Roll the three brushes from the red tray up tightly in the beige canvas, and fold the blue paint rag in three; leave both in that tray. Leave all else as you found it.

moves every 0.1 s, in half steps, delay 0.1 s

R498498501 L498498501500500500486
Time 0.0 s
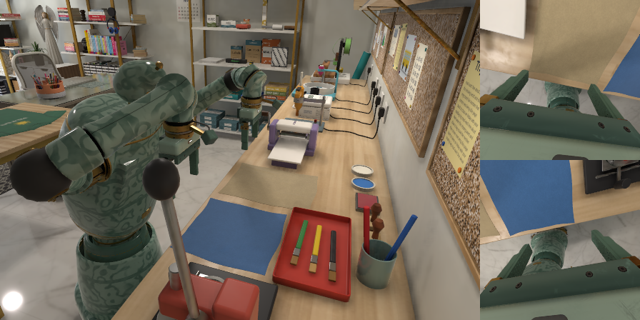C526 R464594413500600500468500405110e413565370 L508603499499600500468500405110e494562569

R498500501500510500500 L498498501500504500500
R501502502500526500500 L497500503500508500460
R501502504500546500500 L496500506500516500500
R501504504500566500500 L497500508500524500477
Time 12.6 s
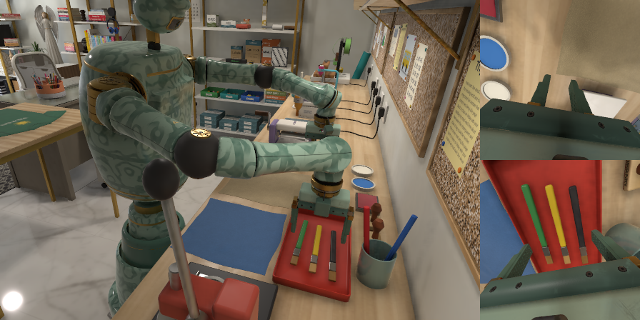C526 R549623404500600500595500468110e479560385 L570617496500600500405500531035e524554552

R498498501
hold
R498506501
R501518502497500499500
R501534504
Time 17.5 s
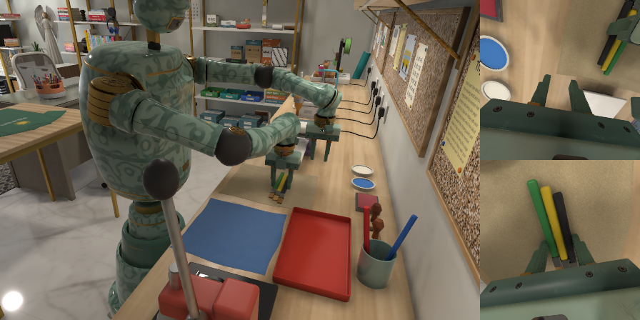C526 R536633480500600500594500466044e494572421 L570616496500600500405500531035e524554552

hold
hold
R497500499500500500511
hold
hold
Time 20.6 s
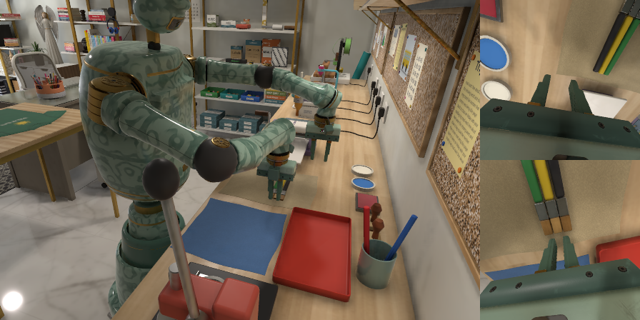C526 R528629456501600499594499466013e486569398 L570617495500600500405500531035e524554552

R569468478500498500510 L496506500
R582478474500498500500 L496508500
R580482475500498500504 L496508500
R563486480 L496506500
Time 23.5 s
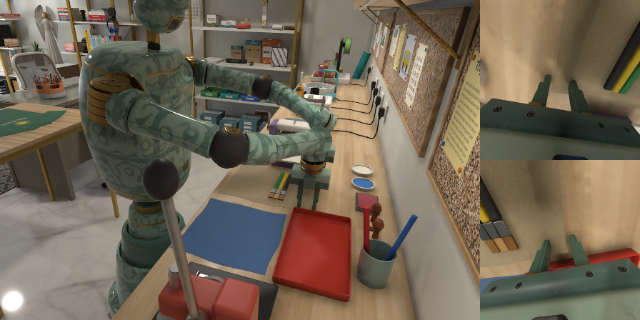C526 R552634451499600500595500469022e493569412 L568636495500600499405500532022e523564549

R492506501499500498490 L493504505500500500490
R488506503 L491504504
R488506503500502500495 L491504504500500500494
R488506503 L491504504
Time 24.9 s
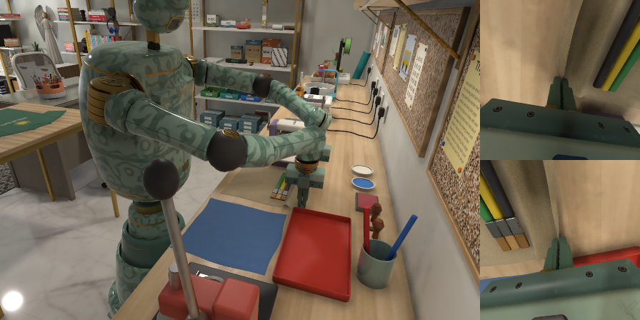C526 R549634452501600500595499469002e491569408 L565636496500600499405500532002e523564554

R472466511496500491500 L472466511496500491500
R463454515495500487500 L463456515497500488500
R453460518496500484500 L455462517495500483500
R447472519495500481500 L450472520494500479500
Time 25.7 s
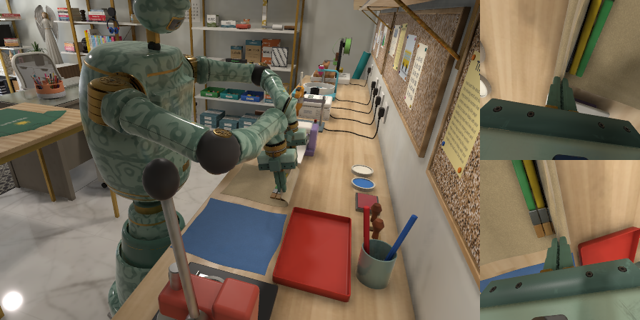C526 R532624458523597492592475470002e487565398 L548625502523597491408525531002e520557576

R460520513495500481500 L463522515495500481500
R465520514495500483500 L464520512493500481500
R471516514495500487500e510488513 L469516510494500485500
R478512509496500491510e515472516 L478512509496500491510
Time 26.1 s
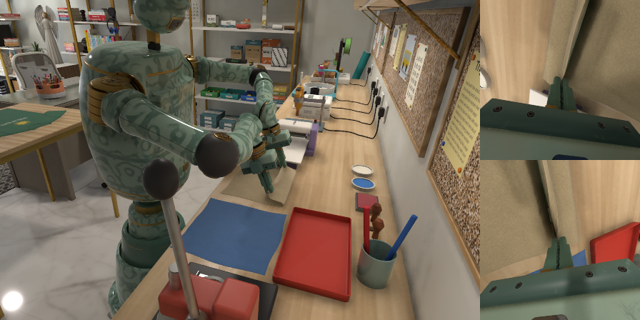C526 R524628461537592488587461471002e487568398 L540629505537592487413540530002e518561583

R489504504498500494505e511476511 L489506504498500494505
R494502500499500498503 L494502502
R496498500 L494498502500500500510
R493496503501500502509 L493496503501500502519
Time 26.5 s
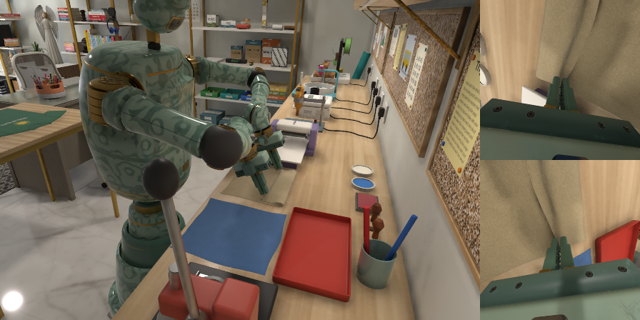C526 R521630462542590486585456471014e489563400 L537631506542590485415544529004e516563585

R487488505501500504500 L489488504501500504500
R481480507501498508504 L481480507503500507503
R466466511505500517500 L466466511507500517500
R449456518508500527503 L449456518510500526503
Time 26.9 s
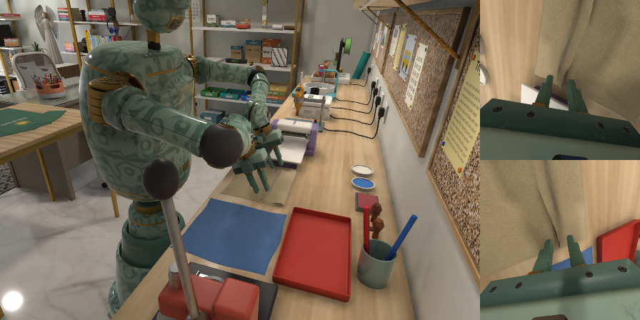C526 R518627463539591487586458472027e489562400 L534629507539591486414541529026e516561586

R428466524510500531500 L428466526510500531500e500454506
R410480529511500532503 L414480532511500532504
R399490533511500532500 L405490537511500534500
R401494532511500532500 L407494536512500532500
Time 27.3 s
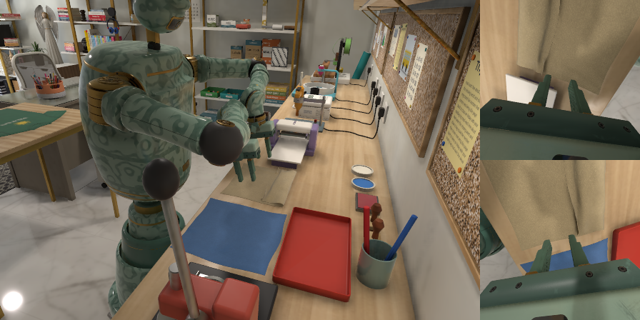C526 R504620468520598493593479469033e489561399 L520622512520598492407521531033e516553587

R420496525510500526500 L424496530510500526500
R443496518507502519500 L446496521507500519500
R469498510 L472498511
L491500504501500504500
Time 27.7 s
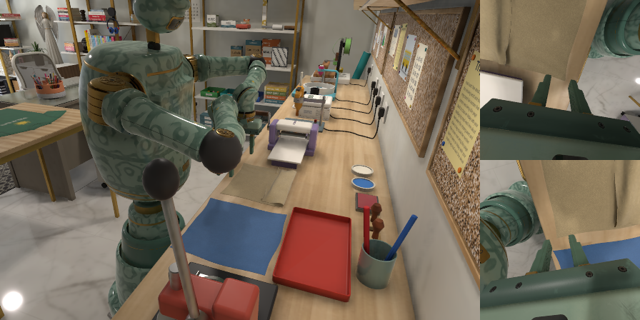C526 R487619473502600499595498468033e489567401 L505621519502600499405502532033e516550589

hold
hold
hold
hold
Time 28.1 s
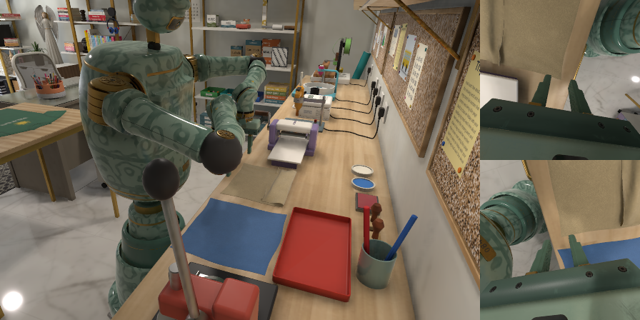C526 R486619473500600500595500468033e489567401 L503621519500600500405500532033e516550589

R504514500 L502512499
R510530498 L503528497
R514548499501498502500 L505548496
R517556500e493524498 L507558495
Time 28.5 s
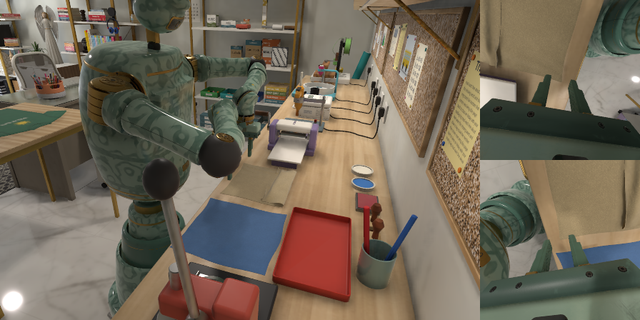C526 R487624473500600500595500468033e488569401 L504625519500600500405500532033e516552589

R513552499500500500500 L506552498
R506538500 L502538499500500500500
R500524500 L500524500
R497514499 L498514501
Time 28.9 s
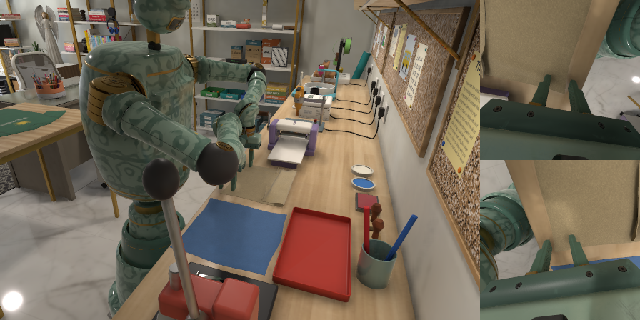C526 R490634473499600500595501469033e487574401 L505635518500600500405500532033e516559587

L500506500
R500504500
L500506500501500502500
hold
R499504498501500502497 L500506500501500502497
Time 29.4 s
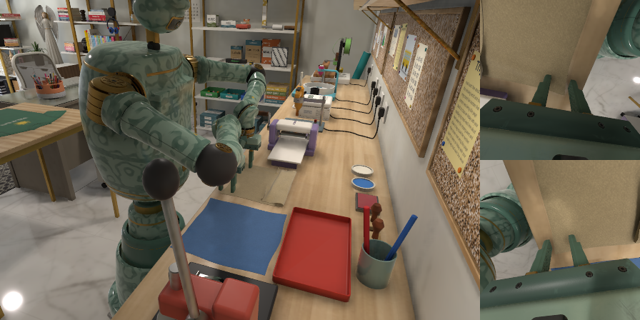C526 R490634473500600500595500469033e486575401 L505636518501600500405501532033e516560587

hold
R502504499501500502492 L502506499501500502490
R506504498 L506506498501500502490
R507504497500500500490 L508506499501500502490
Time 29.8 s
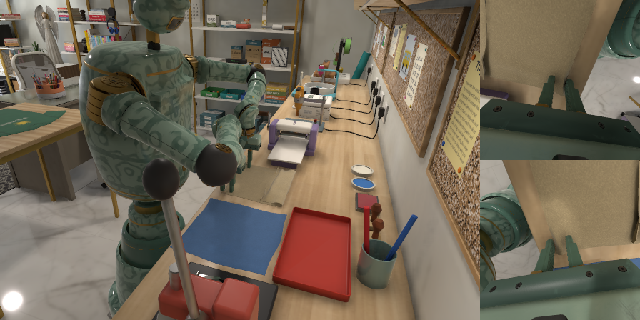C526 R490634473500600500595500469022e486575401 L505635518501600500405501532020e516560587

R511506496 L510506498501500502490
R509506494500500500494 L510506498500500500497
R510506494501500502494 L511506496
R510506494 L509506496500500500495
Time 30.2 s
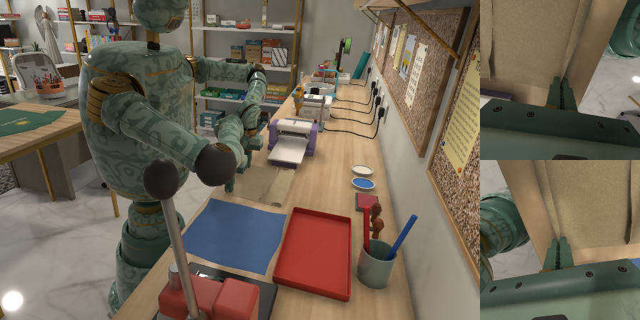C526 R492634473500600500595500469004e486574401 L507635518500600500405500532003e516560587

R509506496 L510506498
R507506497 L508506499
hold
hold
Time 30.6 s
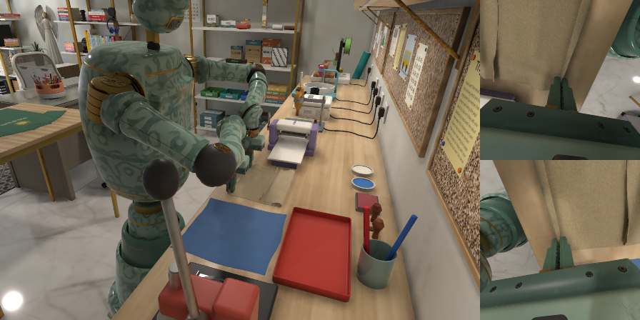C526 R493634472499600500595501469004e486574400 L508635517500600500405500532002e516560586

hold
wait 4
R513490495 L511488496
R526472490 L525470492
R543442483 L544442485
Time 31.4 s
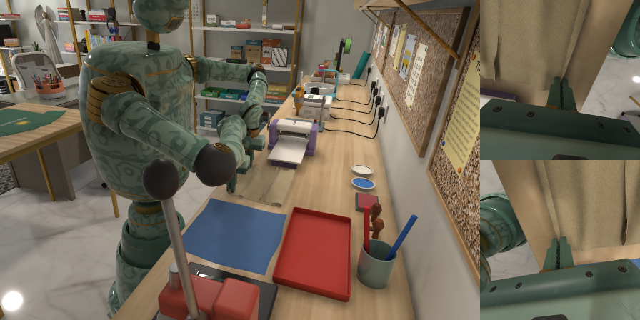C526 R494634472499600500595501469003e486574400 L509635517500600500405500532002e517559586

R558422477 L558422477
R576420470 L575418471
R590430467497502499500 L588428468
R599442463 L598440464
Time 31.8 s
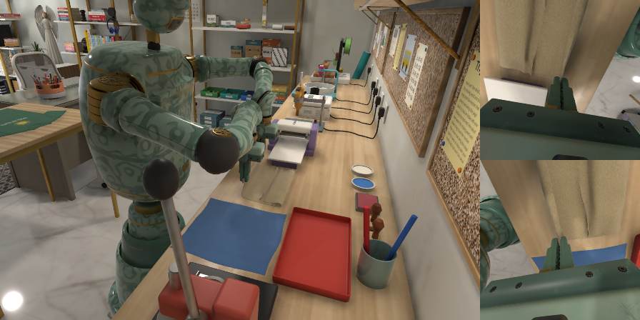C526 R506620467499600501595501469003e487563397 L522620512500600500405500532002e518550583

R603456462 L604454464500500500500
R606486458 L605484461
R606518458 L605518461
R601542463 L602542464
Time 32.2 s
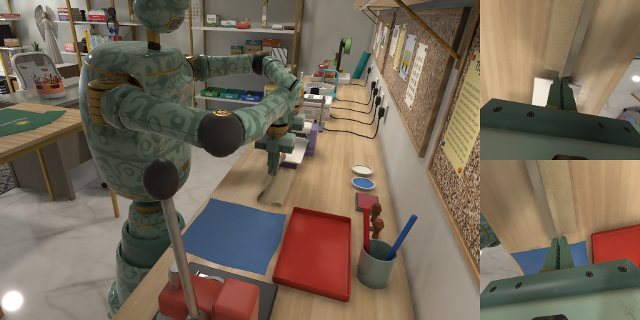C526 R528611459499600500595501468003e489555398 L543611504499600500405499532002e522546573

R592554466 L595554467
R576564470 L577564472
R559570475 L560570479
R543568483 L545568484
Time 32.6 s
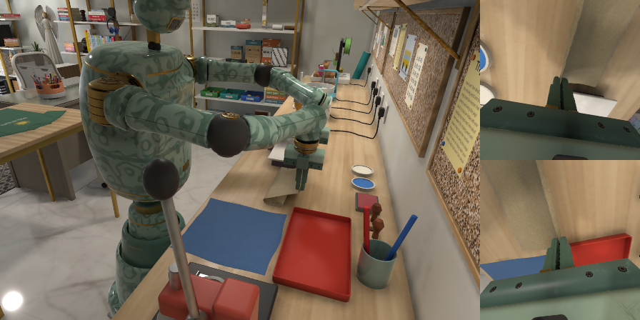C526 R548621452499600501595501468003e493559406 L563622497499600500405499532002e524555557

R532558488497498499500 L534558489
R522538491 L524540495
R515520494 L514522499
R506508498 L506508500500500500500
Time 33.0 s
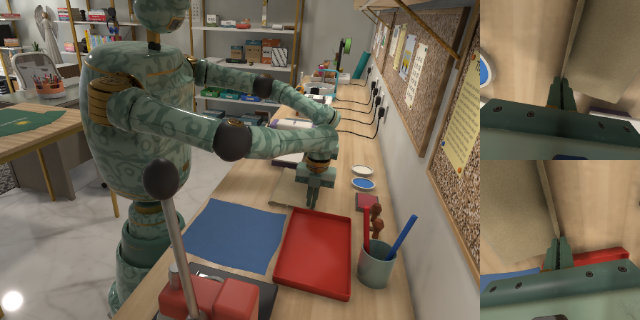C526 R556632450499600500595501469004e494565414 L571633494499600500405500532002e523563547

R499504498
hold
hold
hold
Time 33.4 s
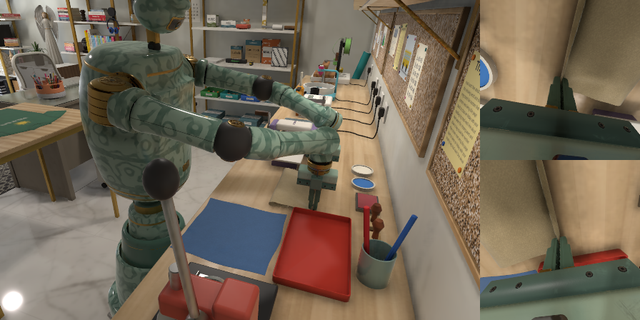C526 R557633449499600500595501469004e494566415 L572634494499600499405500532002e522564545

R500500500500500500504 L500498500502500499510
R502498499500500500515 L502498499502500499516
R503498501 L503496497
R503492501500500500506 L501492497500500500506
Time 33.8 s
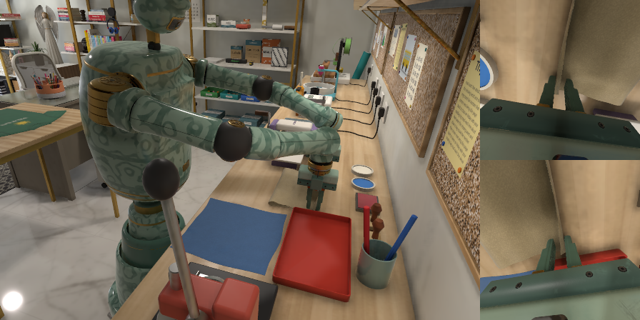C526 R557633449499600500595501469019e494566415 L572634494500600500405500532018e522564544

R501476502 L499476498
R496456501500500500506 L494458500500500500506
R472448506 L477448511
R446452510500502500507 L454452525500500500507e509462572
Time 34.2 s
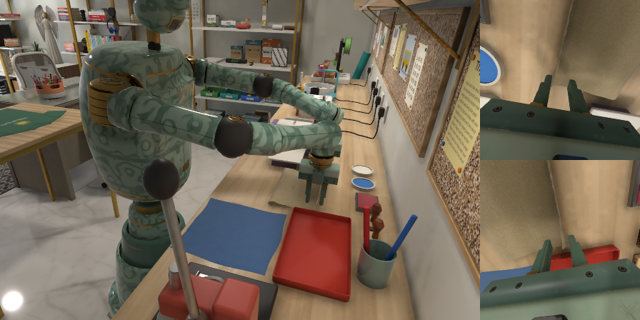C526 R557627449499600500595501469031e495563414 L572628494500600500405500532030e523562545

R420468514 L432468540
R408482517500500500503 L419482545500500500503
R420490514 L429492538
R442494510 L449494529
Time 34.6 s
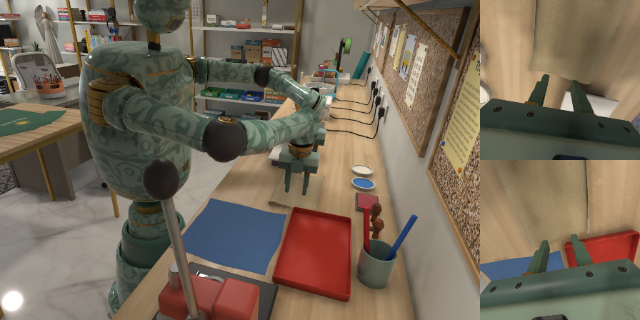C526 R540621452500600500595499469041e491560402 L558622501501600500405501532040e523555563

R467498504 L472498515
L489500504
hold
hold
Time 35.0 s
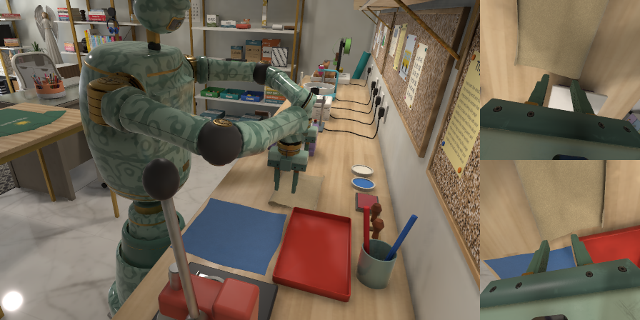C526 R535621453500600500595500468041e488560398 L553622504500600500405500532040e522554569

hold
R498514501 L497516499
R497532499 L497532499
R497546497502500499500 L496546500
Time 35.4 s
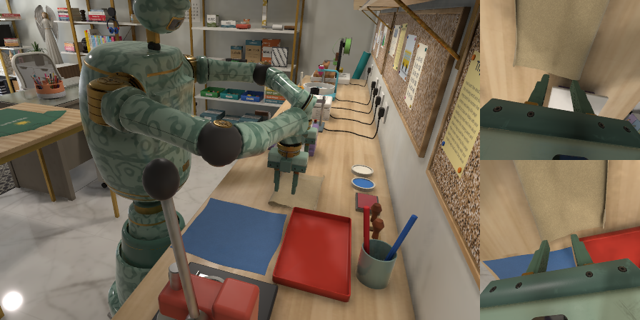C526 R535623453500600500595500469041e488560398 L552624504500600500405500532040e523555569

R497550499 L497550499
R497544499 L498544501
R498532501 L498534501
R498522501 L498522501
